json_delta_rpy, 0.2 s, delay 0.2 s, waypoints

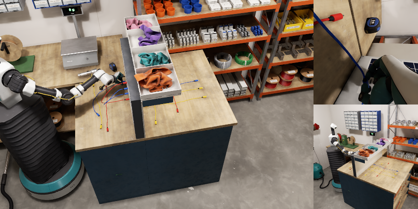R 687 -386 66, 57 -42 -71, 59 80 0, 2, tips 18 34 106, 18 58 108, 6 46 62, -11 43 55, -22 42 51. Base. Camera -475 -1733 1691, 51 44 -73, 63 -78 -3

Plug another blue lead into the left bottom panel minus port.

{"arm": {"position": {"x": 4.2, "y": -3.5, "z": -0.1}, "rotation": {"roll": 0.1, "pitch": -0.1, "yaw": -0.3}, "grip": 0.00, "thumb": {"thumb_x": 2.0, "thumb_y": 24.5, "thumb_z": -17.4}, "index": {"index_x": 5.0, "index_y": -23.1, "index_z": -18.4}, "middle": {"middle_x": 0.0, "middle_y": 0.0, "middle_z": -0.8}, "ring": {"ring_x": 0.7, "ring_y": 0.5, "ring_z": -1.0}, "little": {"little_x": 0.5, "little_y": 0.4, "little_z": -0.5}}, "base": {"forward": 0.6, "left": 0.4, "turn_left": 0.0}}
